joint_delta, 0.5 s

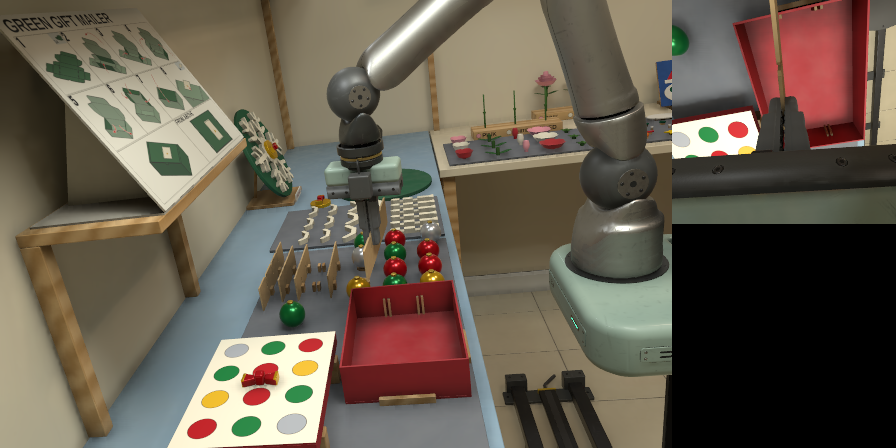R joints -6 10 11 113 -3 57 -65, 450 118 202, 0 0 -100, -99 12 0, 2. Torso joints 469. Base. Camera 384 972 551, 13 -93 -35, -99 -8 -14

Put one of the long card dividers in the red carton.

R415505547564490433662498
